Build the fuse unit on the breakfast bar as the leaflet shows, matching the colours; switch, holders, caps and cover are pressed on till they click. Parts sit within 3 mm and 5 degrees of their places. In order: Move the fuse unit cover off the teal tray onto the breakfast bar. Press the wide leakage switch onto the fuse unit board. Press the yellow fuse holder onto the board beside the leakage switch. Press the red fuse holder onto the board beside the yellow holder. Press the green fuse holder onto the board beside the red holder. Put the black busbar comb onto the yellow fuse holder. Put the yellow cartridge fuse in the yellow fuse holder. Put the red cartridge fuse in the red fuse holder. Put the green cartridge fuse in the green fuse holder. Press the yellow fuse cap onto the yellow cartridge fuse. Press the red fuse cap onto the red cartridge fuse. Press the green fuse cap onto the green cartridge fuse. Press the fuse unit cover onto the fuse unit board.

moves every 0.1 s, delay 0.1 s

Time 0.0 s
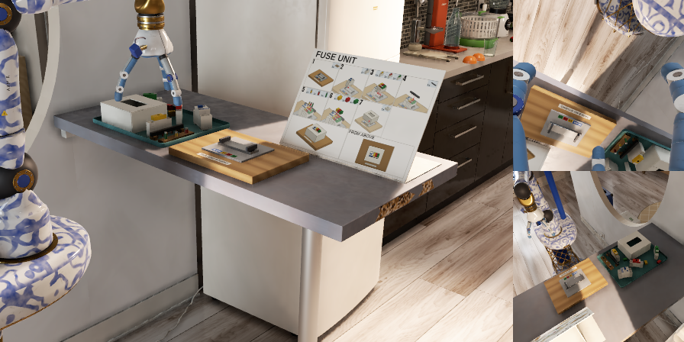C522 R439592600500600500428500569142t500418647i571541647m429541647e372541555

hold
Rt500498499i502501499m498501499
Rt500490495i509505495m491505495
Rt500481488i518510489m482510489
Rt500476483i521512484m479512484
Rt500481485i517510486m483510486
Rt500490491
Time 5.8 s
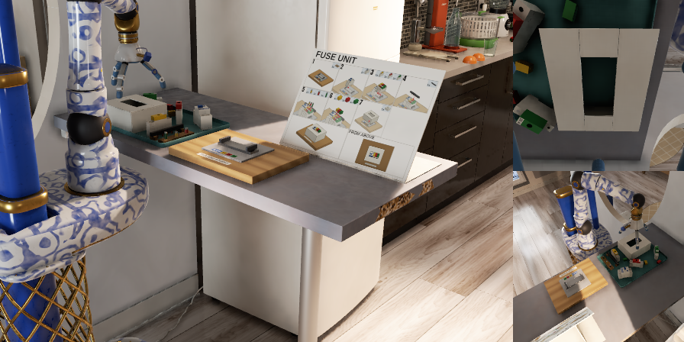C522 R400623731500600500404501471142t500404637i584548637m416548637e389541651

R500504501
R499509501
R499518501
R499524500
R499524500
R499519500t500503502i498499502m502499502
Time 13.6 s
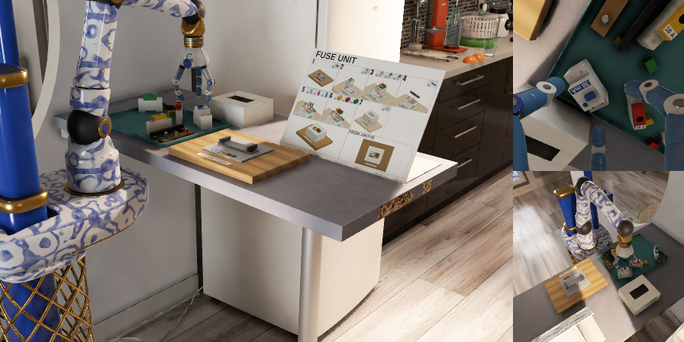C522 R450625724500600500421500561070t500452647i536521647m465520647e400544661

Rt500506499i490494498m509495498
Rt500504500i499499500m500500499
R500501500t500505500m499501500
R501505500t500503500
R502511501t500502500
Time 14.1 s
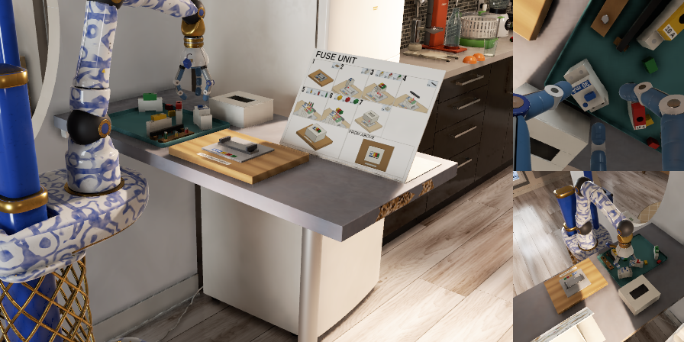C522 R450625724500600500421500561060t500459647i531518646m468518646e400544661

R502517501500499500500i501501500
R502520501
R501518500
R500514500t500505500i495497500m504497500
R500509499t500510500i490494500m509495500
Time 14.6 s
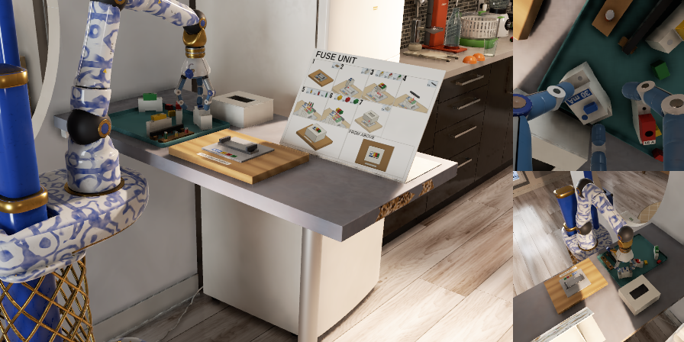C522 R451634724500600500420500560061t500461647i533519647m467519647e402545664

R500505499t500512500i489494500m510494500
Ri490494500m510494500
Rt500503498i498499498m504496498
Rt500506497i495497496m509492495
Rt500510496i492496495m513490493
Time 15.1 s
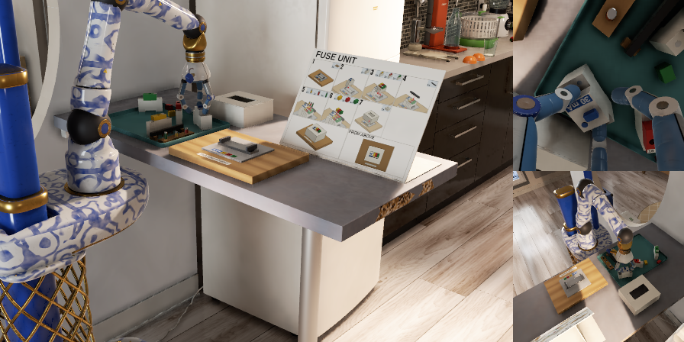C522 R451636724500600500420500561044t500468647i522512646m472517648e402545664

hold
Rt500512496i494496498m513489495
Ri497498499m511487495
hold
Rm509485495
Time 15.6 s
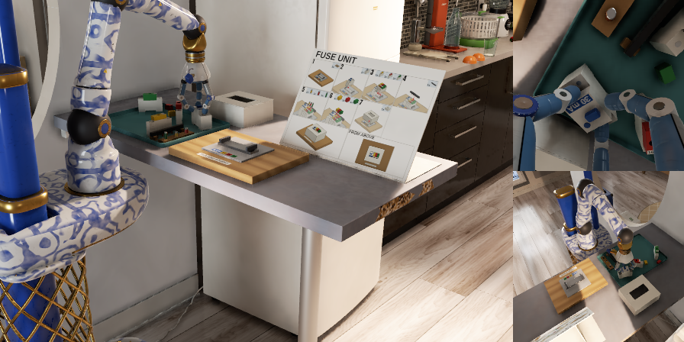C522 R451636724500600500420500560035t500469646i513508641m476519646e402545664

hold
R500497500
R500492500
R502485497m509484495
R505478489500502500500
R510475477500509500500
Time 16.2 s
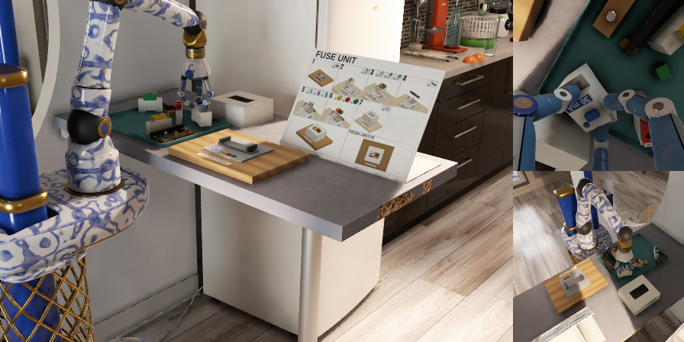C522 R451632723500600500420500561036t500469646i513508641m475518646e402545663

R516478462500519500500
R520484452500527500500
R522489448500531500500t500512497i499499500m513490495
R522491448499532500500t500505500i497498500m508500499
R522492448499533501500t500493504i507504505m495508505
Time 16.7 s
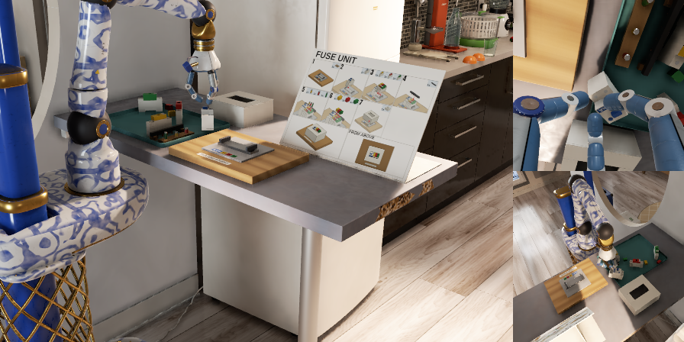C522 R461623701500600501452500588017t500480643i513507641m485505641e398542652

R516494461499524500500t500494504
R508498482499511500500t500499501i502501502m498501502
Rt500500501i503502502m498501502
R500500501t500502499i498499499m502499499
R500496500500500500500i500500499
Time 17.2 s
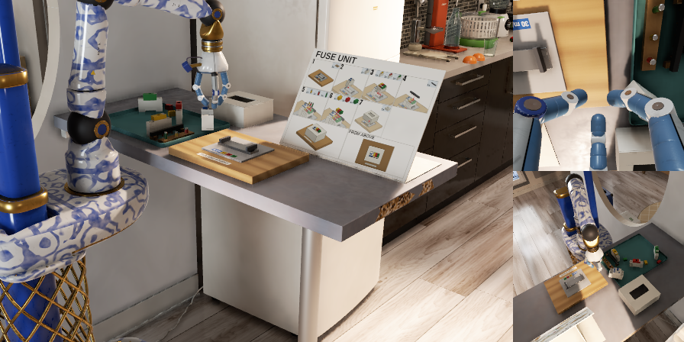C522 R467621688500600500478500598027t500477646i518510646m482510646e397542647

R500490500t500495500i505503500m495503500
R500487505500503500500t500487501i513508501m487507501
R499487517500509500500t500485501i516509501m485509501
R497495528500517500500i512507501
R496508534500525500500
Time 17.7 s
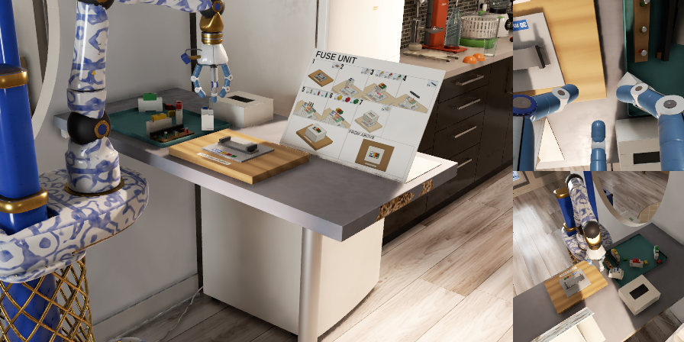C522 R466616694500600500491500600056t500463647i531518646m469518646e398542649

R497518535500531500500
R497522536500532499500
R497520532501527499500
R497514523501518499500
R499508513501510500500
